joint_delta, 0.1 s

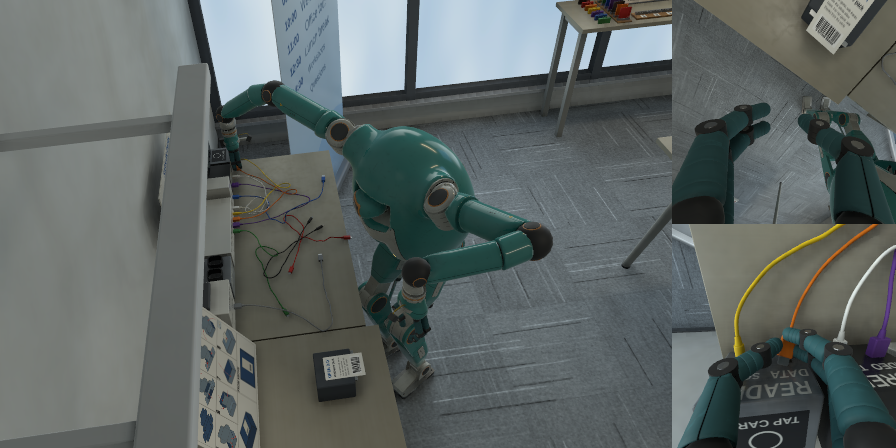R joints 77 103 -130 53 164 -59 -129, 226 -760 792, 1 11 -99, 46 88 11, 4, tips 0 -10 144, 12 7 147, -12 16 147. L joints 84 115 -61 122 -69 82 -60, 360 405 986, 1 -5 -100, 1 -100 5, 30, tips 0 24 145, 12 -23 146, -12 -23 146. Torso joints 431. Base. Camera 1070 1097 2312, -42 -59 -69, -79 62 -5

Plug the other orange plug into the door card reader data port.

R510512506514490514507496t500510496i500491495m500486495 L499496500498498501501499t500500500i500500500m500499500 B500500500
